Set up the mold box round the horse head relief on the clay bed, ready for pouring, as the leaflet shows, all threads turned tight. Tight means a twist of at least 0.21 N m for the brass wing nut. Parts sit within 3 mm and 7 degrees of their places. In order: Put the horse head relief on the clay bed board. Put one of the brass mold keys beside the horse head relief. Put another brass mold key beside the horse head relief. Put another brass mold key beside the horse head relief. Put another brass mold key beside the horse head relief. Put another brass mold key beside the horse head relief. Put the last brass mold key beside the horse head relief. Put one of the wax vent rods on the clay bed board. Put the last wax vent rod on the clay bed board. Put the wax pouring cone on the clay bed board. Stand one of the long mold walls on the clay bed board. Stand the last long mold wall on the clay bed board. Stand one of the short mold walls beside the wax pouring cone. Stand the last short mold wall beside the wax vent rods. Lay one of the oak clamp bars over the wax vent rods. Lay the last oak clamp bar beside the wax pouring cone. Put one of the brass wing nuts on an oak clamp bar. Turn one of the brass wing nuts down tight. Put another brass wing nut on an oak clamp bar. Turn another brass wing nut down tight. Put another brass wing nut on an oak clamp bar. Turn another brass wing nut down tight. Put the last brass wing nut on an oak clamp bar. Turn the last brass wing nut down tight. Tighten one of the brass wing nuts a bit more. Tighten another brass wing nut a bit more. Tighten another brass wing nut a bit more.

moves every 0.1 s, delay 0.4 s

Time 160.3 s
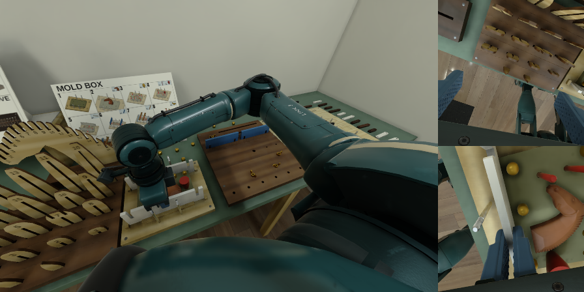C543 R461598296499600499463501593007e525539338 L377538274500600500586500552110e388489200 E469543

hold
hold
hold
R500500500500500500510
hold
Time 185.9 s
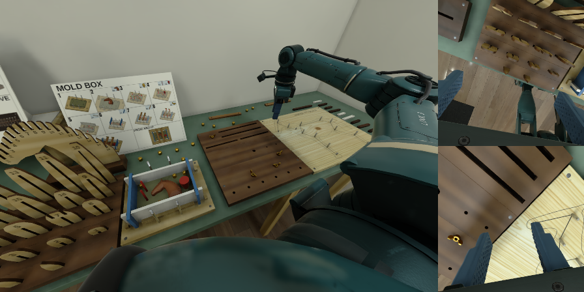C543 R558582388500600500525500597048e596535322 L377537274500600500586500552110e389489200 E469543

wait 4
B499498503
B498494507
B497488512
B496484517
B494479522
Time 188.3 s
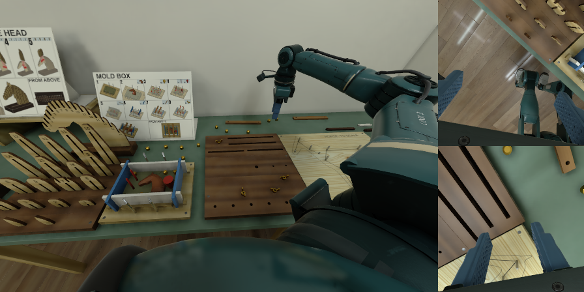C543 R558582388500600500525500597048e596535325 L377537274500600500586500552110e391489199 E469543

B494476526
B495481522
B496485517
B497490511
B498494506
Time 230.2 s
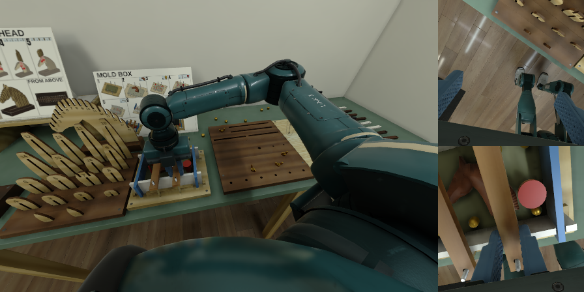C543 R465594319500600498598500519021e537532340 L377537274500600500586500552110e388489200 E469543

hold
hold
R500502499499500500510
R500502499499500500509
hold
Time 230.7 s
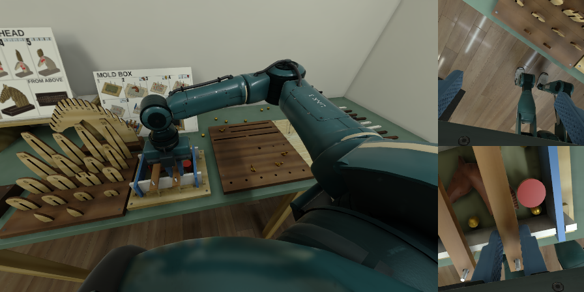C543 R465594319500600499598500518021e538532340 L377537274500600500586500552110e388489200 E469543

hold
R499501500
R499495500
R501487500500498500500
R510480502500492500500
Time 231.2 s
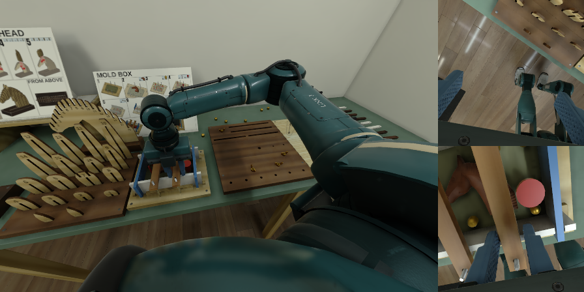C543 R465594319500600498598500518029e538532340 L377537274500600500586500552110e388489200 E469543

R522480505500483500522
R537488509500472500500e539494500
R547498512500464500500
R552502513500461499500
R553504512500460499500
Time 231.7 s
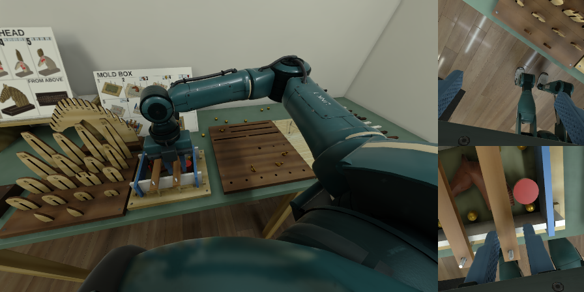C543 R467590319500600498597500523030e540530340 L377537274500600500586500552110e389489200 E469543

R552503512500460499500
R552503512500460499500
R552503513500459499500
R552504513499459500500
R550506512499461500500
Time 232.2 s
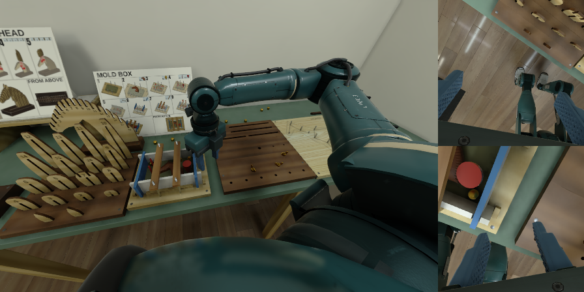C543 R491587325500600499566500576052e565531338 L377537274500600500586500552110e388489200 E469543

R548510511500463499500
R536517508500471499500
R524524505500481499500
R512527503500490500500
R505524501500496500500
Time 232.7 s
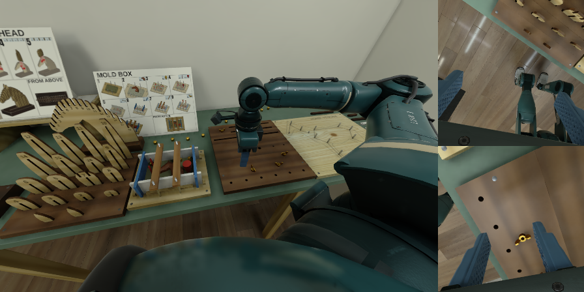C543 R520590332500600500493500600052e593536325 L377537274500600500586500552110e388489200 E469543

R501515500
hold
hold
hold
R501507501500500500494
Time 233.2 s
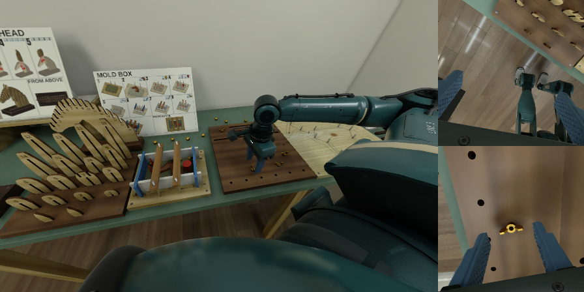C543 R529601334500600500468500595052e602539316 L377537274500600500586500552110e388489200 E469543

R503515501
R503518500
R501515500
R500509500
hold
R500503499500501500500
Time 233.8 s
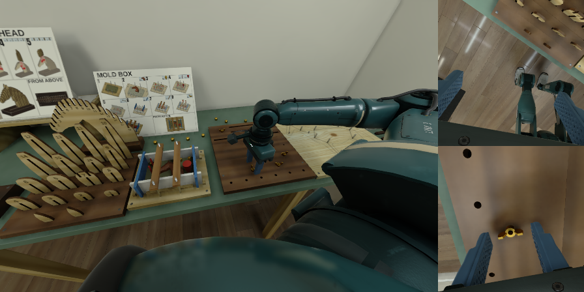C543 R530605335500600500468500595046e602540316 L377537274500600500586500552110e389489200 E469543

R500503499500501500460
R500503499500500500460
R500503499500500500460
R500503501500500500463
hold
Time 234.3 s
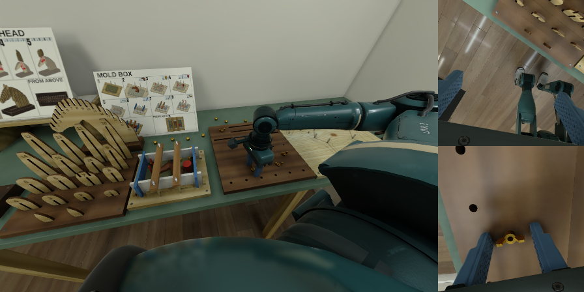C543 R530609335500600500469500595046e602541317 L377538274500600500586500552110e388489200 E469543

hold
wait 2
R500496500
R499488500
R494473501500498500500
R487462503500495500500e492490509 Le500500500
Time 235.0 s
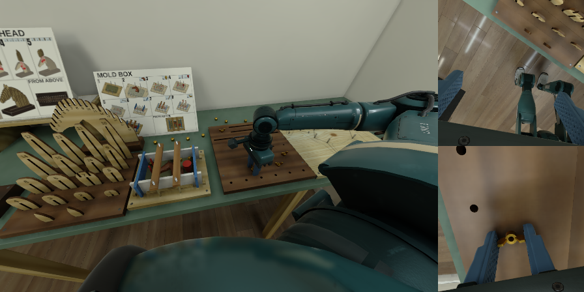C543 R530609335500600500469500595030e602541317 L377538274500600500586500552110e388489200 E469543

R469464506500487500500e474488524
R452475509500479500500e456489536
R441485510500475500500e446490539
R438491511500474500500e440492535
R437493511500473500500e439494529
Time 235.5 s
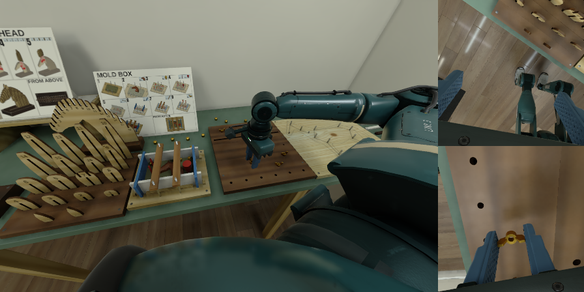C543 R526597335500600500464500593030e601539318 L377537274500600500586500552110e388489200 E469543

R437494511500473501500e438494522
R438494511500474501500
R437494511500474501500
R437494512500473501500
R437494512500473501500
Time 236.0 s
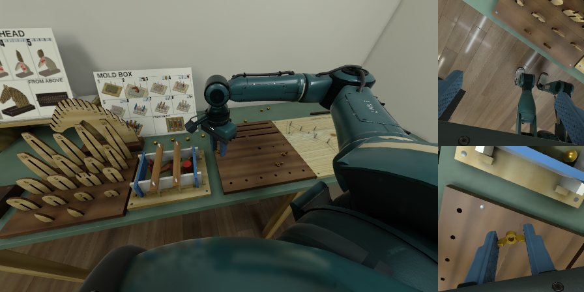C543 R495590340501600499426501567030e573534336 L377538274500600500585500552110e388488200 E469543

R439494511500474500500
R441494511501475500500e440496489
R451495509501479501500
R465497507501485501500
R482498505500492501500
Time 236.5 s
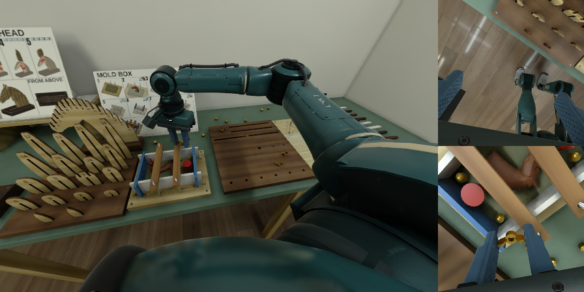C543 R462587345500600498403501525030e541532341 L377537274500600500586500552110e389489200 E469543

hold
hold
hold
hold
R500505500
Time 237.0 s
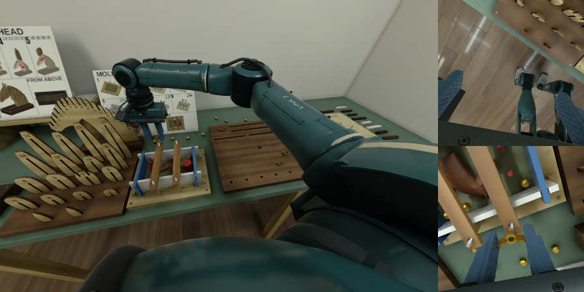C543 R443584348500600499400500497030e517531335 L377536274500600500586500552110e389488200 E469543

R500509499
R500510499
R500508499
R500506500
R500505500
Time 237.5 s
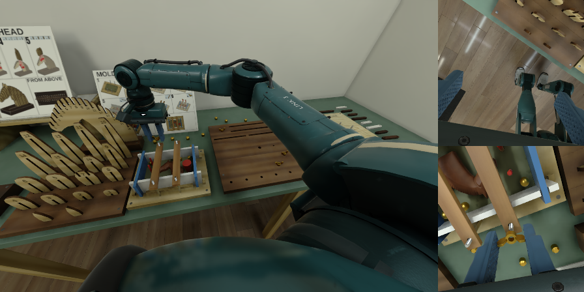C543 R443585349500600499400500497030e518531336 L377537274500600500586500552110e389488200 E469543

R500504500
hold
hold
R500502500
R500504500
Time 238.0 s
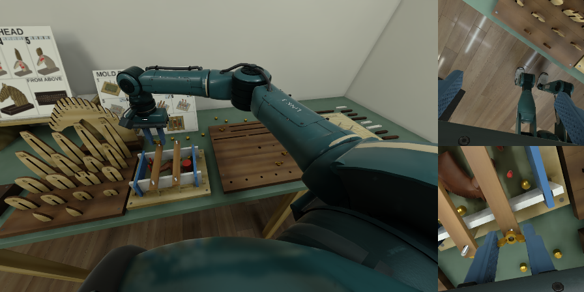C543 R443588348500600499400500497030e518533336 L377537274500600500586500552110e389488200 E469543

R500505500
R500504500
hold
hold
hold
R500503500500519500500
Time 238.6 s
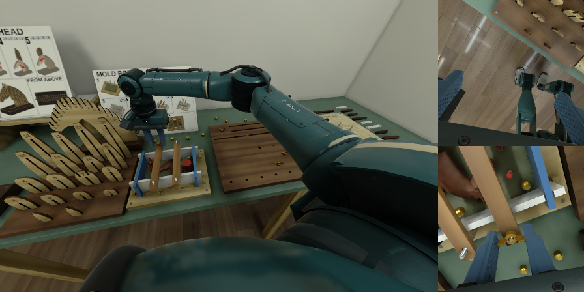C543 R443590348500600499400500497030e518534336 L377537274500600500586500552110e389488200 E469543

R500503500500539500500e501497500
R500503500500549500500
R500503499501549500500
R500503499500549500500
R500503499500549500500
R500503499500549500500e499499500
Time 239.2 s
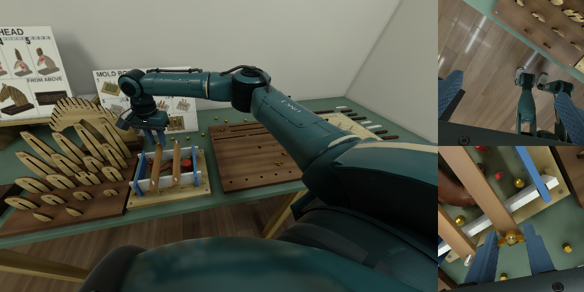C543 R443590349499600499403500523030e518534336 L377537274500600500586500552110e389488200 E469543

R501503499500547500512
R501503499500530500500
hold
hold
R500498500
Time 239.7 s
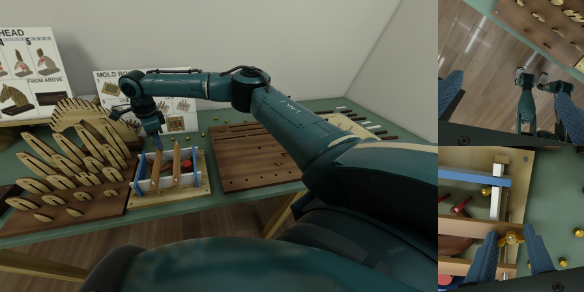C543 R443591349499600499456501590030e518534336 L377537274500600500586500552110e388489200 E469543

R504494500500500500500
R510490500
R514492494
R515497487e517494505
R510499483
